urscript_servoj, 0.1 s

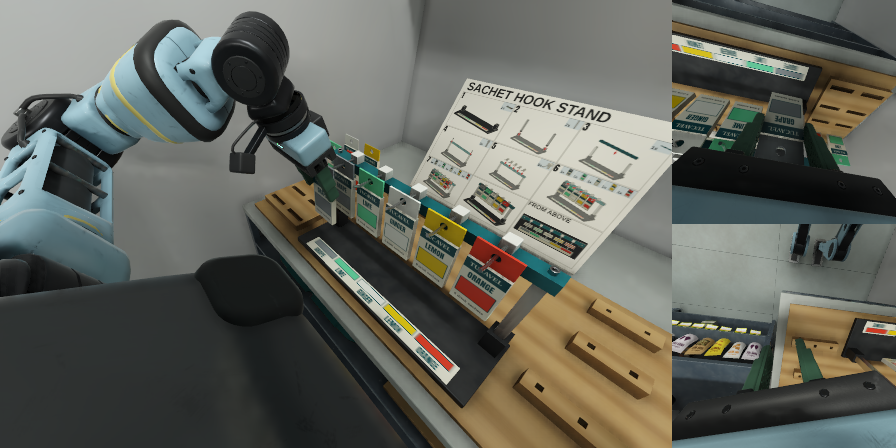R joints 120 38 -61 120 -73 115 -114, 393 -163 1069, 0 0 -100, -34 94 0, 32. L joints 137 88 -82 134 93 -92 45, 394 382 1046, 39 -1 -92, 2 100 0, 54. Torso joints 386. Base. Head 51 41. Camera 175 65 1296, 47 58 -66, 78 -63 0
servoj([2.0970, 0.6624, -1.0643, 2.0966, -1.2706, 2.0041, -1.9849]) # right
rq_move(180) # right
servoj([2.3952, 1.5419, -1.4375, 2.3471, 1.6195, -1.6135, 0.7895]) # left
rq_move(130) # left
set_torso([0.386])
set_base([0.000, 0.000, 0.0000])
set_head([0.8950, 0.7235])

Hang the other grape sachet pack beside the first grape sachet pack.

servoj([2.0967, 0.6627, -1.0644, 2.0961, -1.2710, 2.0041, -1.9858]) # right
servoj([2.3802, 1.5162, -1.4420, 2.3212, 1.6026, -1.6015, 0.7884]) # left
rq_move(153) # left
set_base([0.000, 0.000, -0.0001])
set_head([0.8937, 0.7236])
